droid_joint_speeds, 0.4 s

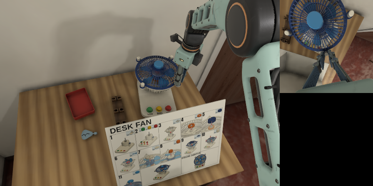R joints -4 47 -16 84 15 50 -55, 596 -64 177, -1 0 -100, 63 -78 0, 16. Torso joints 442. Base. Camera 124 242 807, 56 -16 -81, -21 -98 4

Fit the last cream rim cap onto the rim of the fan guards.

[0.02, 0.09, 0.02, -0.03, 0.01, -0.05, 0.00, 1.00, 0.000, 0.000, 0.000, 0.000]
